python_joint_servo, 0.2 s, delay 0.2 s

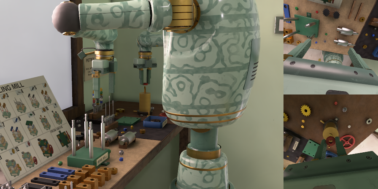R joints 33 66 -33 91 104 -108 -92, 420 -479 166, 0 0 -100, -64 -77 0, 27. L joints 92 35 -102 124 109 -96 120, 346 118 220, 1 1 -100, 2 -100 -1, 110. Torso joints 411. Base. Camera -320 1424 491, 36 -91 -19, -93 -37 1
right.servo_j([0.575, 1.154, -0.571, 1.589, 1.814, -1.890, -1.600])
right.gripper.move(0.027)
left.servo_j([1.597, 0.617, -1.785, 2.171, 1.907, -1.681, 2.100])
left.gripper.move(0.110)
torso.move(0.411)
base.move(0.000, 0.000, 0.000)

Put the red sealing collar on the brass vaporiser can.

right.servo_j([0.572, 1.146, -0.572, 1.580, 1.802, -1.880, -1.609])
right.gripper.move(0.021)
